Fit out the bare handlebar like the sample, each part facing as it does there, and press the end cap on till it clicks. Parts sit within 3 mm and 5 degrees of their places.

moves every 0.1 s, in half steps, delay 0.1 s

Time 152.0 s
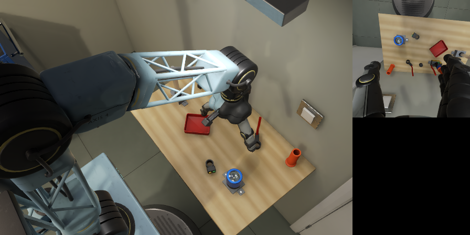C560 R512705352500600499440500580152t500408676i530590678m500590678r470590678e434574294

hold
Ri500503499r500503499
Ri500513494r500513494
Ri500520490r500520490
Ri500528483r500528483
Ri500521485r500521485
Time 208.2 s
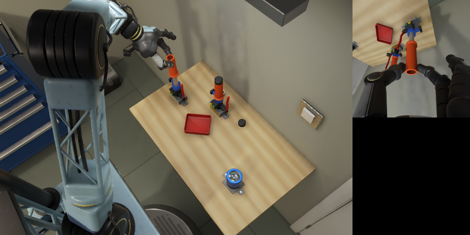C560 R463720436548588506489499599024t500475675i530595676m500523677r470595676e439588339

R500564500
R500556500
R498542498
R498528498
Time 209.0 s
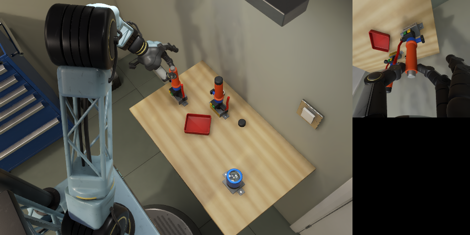C560 R463737435548588506489499599024t500475675i530595676m500523677r470595676e441595349

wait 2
Rt500518493m500470487
Rt500506498m500489497
Rt500499500m500500501
Rm500501500
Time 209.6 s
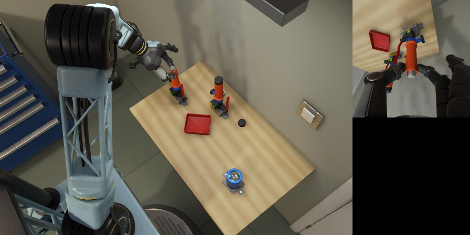C560 R463737435548588506489499599025t500475675i530595676m500523678r470595676e441595349

hold
Rt500499500m500500499
Rt500497500m500502499
Rt500492500i500510495m500507499r500510495
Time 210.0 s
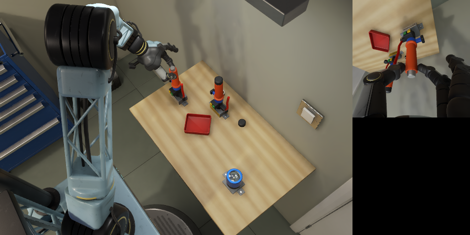C560 R463737435548588506489499599029t500473675i530595676m500526678r470595676e441595349

Rt500492500i500517491m500507500r500517491
Rt500495501i500517490r500517490
R500496500i500516489m500502501r500516489
R492484498i500513490r500513490
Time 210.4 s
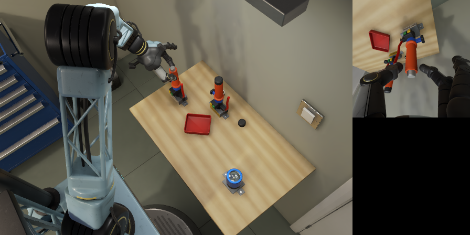C560 R463737435548588506489499599043t500466675i530609668m500532678r470609668e441595349

R483466494498498500500i500510493r500510493
R478448477495488505500i500507495r500506495
R485438456492478510500r500503497
R506450434489470512500
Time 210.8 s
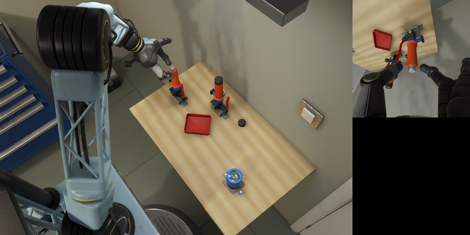C560 R459730434546588507485500599044t500465676i530624658m500533678r470623658e439591344

R525472421487466514500
R537490422487462514500
R546502428489462512500i500501499
R549512433490462510500
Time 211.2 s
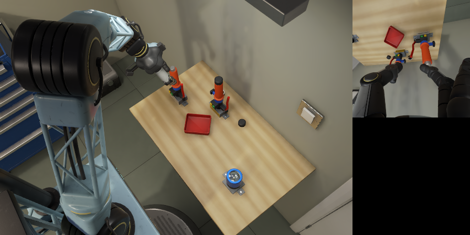C560 R463723418536593510460506592044t500465676i530624658m500533678r470624657e440582325

R550518439490460510500e527492453
R553522446492462509500e533496460
R556526451492460509500i500502498
R556530457494460507500
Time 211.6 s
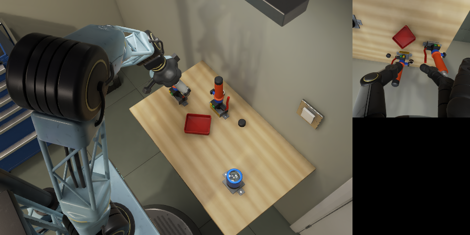C560 R473727405526596513435508575044t500465676i530623658m500533678r470624657e445580313

R555532461497460505500
R559536464497460505500
R564540469497458505500
R569546474499456506500
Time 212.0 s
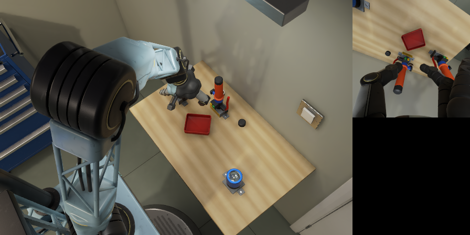C560 R485734396517597516414506551044t500465676i530623659m500533678r470624657e456582308

R572552479501454504500
R577556484503454503500
R579560492505454503500e610562474
R580562497505458503500e598564484
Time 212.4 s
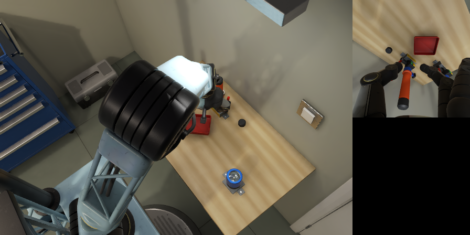C560 R500745392506598520402502519044t500465676i530623659m500533678r470624657e479591302

R580566501506466501500e592568489
R578568507506474501500e592576489
R576566508504484501500
R571562511
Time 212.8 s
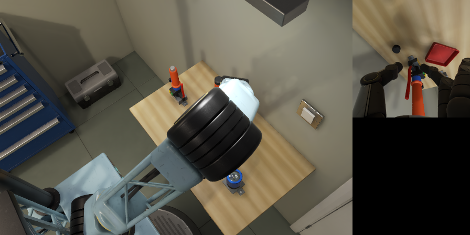C560 R518759392497597525400500492044t500465676i530623659m500533678r470624657e501607299

R553552511
R535538509
R520520504
R506506501500500498500
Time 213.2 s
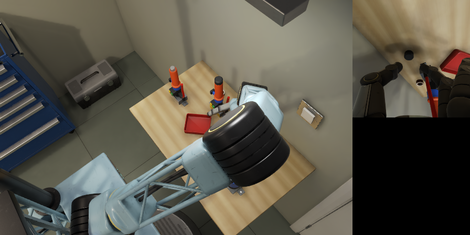C560 R530771394496597526401499489044t500465676i530623659m500533678r470624657e512620300

hold
hold
R500506500
R502516500
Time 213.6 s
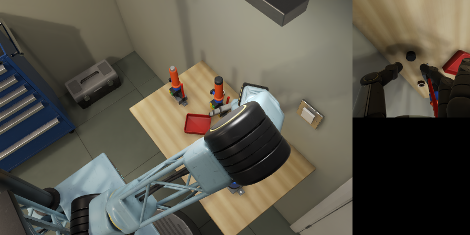C560 R531772394497597526401500489044t500465676i530623659m500533678r470624657e512620301

R502530500
R500538500
R500536500
R500530498
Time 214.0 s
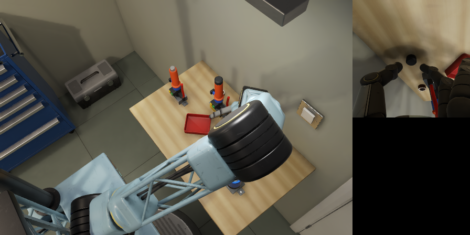C560 R531778394497597526401500489044t500465676i530623659m500533678r470624657e514623303

R500520500
R500510500
R500504498
hold
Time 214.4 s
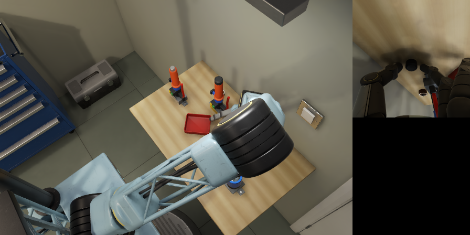C560 R531783394497597526401500489044t500465676i530623659m500533678r470624657e515626306

hold
hold
Rt500504500i500502498m500496500
Rt500506500m500495500
Rm500495500
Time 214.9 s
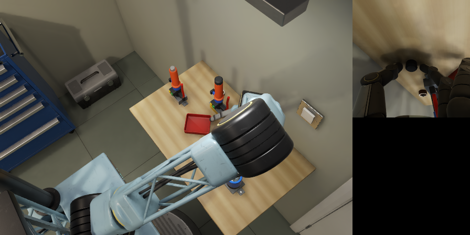C560 R531783394497597526401500489043t500466676i530623659m500532678r470624657e515626306

Rt500506500m500495500
Rt500506500m500495500
Rt500505500m500495500
Rt500501499m500498499
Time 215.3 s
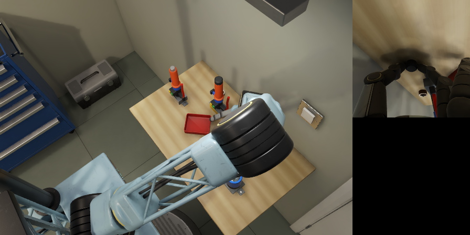C560 R531783394497597526401500489029t500474676i530622660m500526679r470624657e515626306

Rt500510496i500501499m500484494r500498502
Rt500519492i500497502m500469487r500496504
Rt500526489i500494505m500461481r500493506
R500490500i500493506r500492506
R500472500t500526489i500494504r500492506
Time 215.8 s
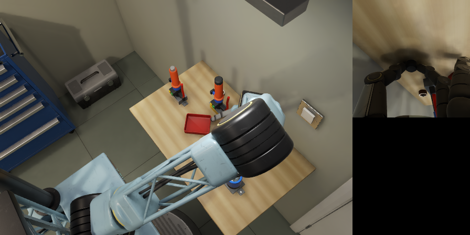C560 R531783394497597526401500489025t500475675i530615665m500524677r470619661e515626306

R491450496i500495503r500492506
R477432491i500495503r500492505
R464420486i500493504r500492505
R452416486i500492504r500492505
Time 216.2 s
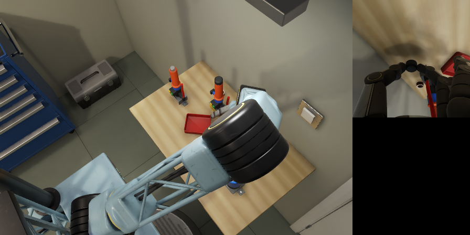C560 R528771393497597526401500489025t500475675i530608670m500524677r470609668e511619301

R444416486500502500500i500493504r500492505
R440416491500504502500i500494503r500492504
R438418501498512502500i500494503r500491504
R438420513498526502500
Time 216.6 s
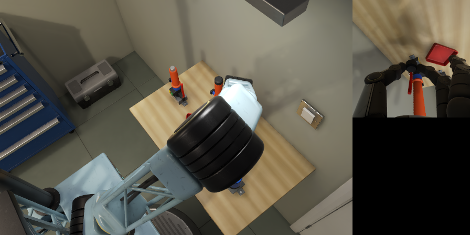C560 R516752390498597526400500492025t500475675i530600674m500524677r470600674e498604295

R435424527498538502500
R434430541498544502500i500497501
R440438551498546502500e413456543
R444448553500546502500e440474534
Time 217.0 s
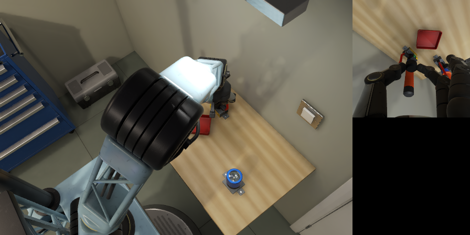C560 R502736397506597524402500522025t500475675i530595676m500524677r470595676e476590300

R447456554500544500500e459486528
R450462553500542500500e463490531
R450464553500542500500e456490535
R446466554500540500500e453490539
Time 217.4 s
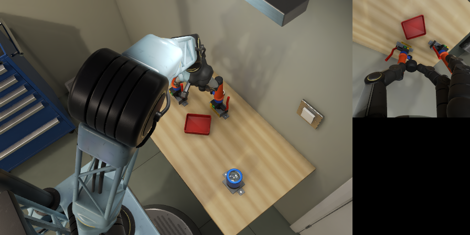C560 R491727409513597520415500553025t500475675i530594677m500524677r470595676e465585307

R444466553502538498500e455492539
R441466557502536498500
R434470560502532498500
R431476565502526498500
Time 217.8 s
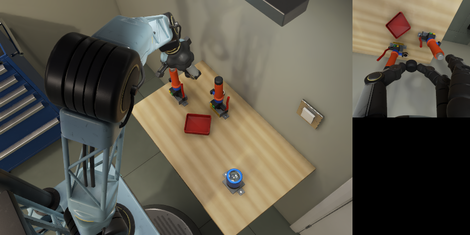C560 R478719421519597516434500575025t500475675i530594677m500524677r470595676e455584316

R431490563502514500500
R437506554
R460524534
R480532516
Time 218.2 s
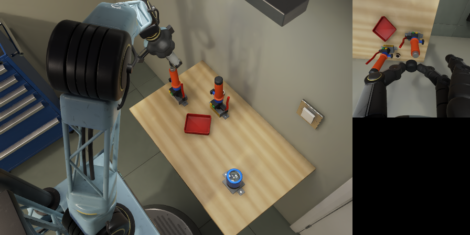C560 R465718434521597515441500581025t500475675i530594677m500524677r470595676e451586326

R495520505
R500506498
hold
hold
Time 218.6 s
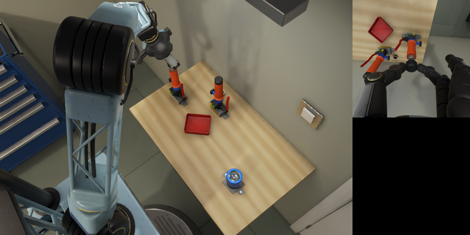C560 R463722435521597515441500581025t500475675i530594677m500524677r470595676e452588330

R500506500
R500512500502500500500
R500518500
R500520500502500500500
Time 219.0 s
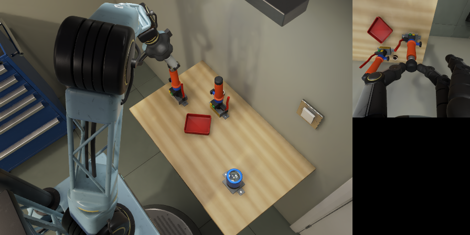C560 R463724435521596516441499581025t500475675i530594677m500524677r470595676e452588330

R500518500
R500516500
R500516498
R500516498
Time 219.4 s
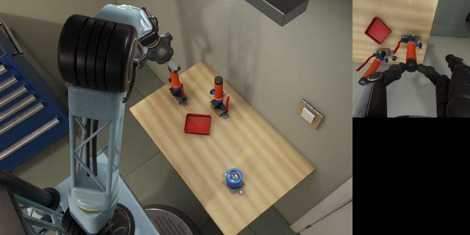C560 R463728435521596517441499581025t500475675i530594677m500524677r470595676e453589332

R500514500
R500514500
R500516500
R500518500500500500500
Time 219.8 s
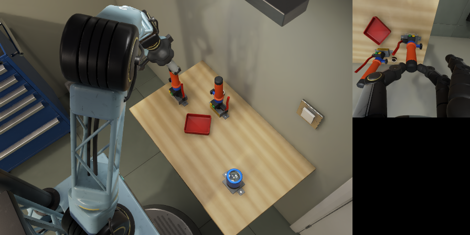C560 R463730435521596517441498581025t500476675i530594677m500524677r470595676e453590334

R498520498
hold
R500520500
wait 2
R498516500
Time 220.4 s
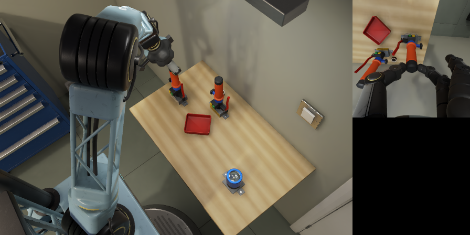C560 R463730435521596518441498581025t500476674i530594677m500524677r470595676e453590334

R498510500
R498504500
R498498500
R498494500
hold
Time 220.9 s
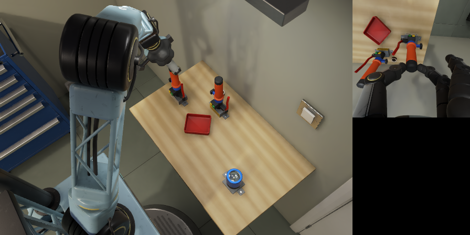C560 R463730435521596517441499581025t500476675i530594677m500524677r470595676e453590333

R498494500
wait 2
R498496498t500513496m500479493
Rt500501500m500499500
R500498500t500499500m500501500
R500500500
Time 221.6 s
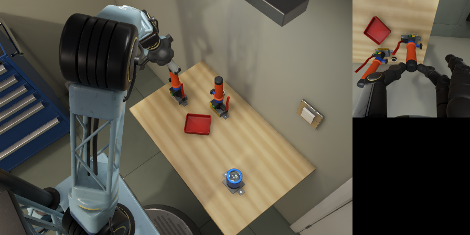C560 R463730435521596517441499581027t500475675i530594677m500525678r470595676e453590333

R500502500t500500499m500500499
R500504498t500499499i500502499m500500499r500502499
Rt500495500i500504498m500504500r500504498
Rt500489500i500516492m500509500r500516492
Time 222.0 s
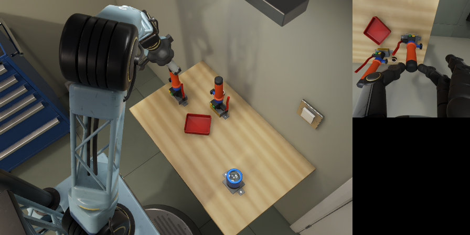C560 R463730435521596517441499581031t500473675i530595676m500527677r470596675e453590334

R498496500t500487501i500520488m500513501r500520489
R497488497t500488500i500519488m500511500r500516490
R495478495t500492500i500515489r500514490
R494468491i500510492m500503500r500510492
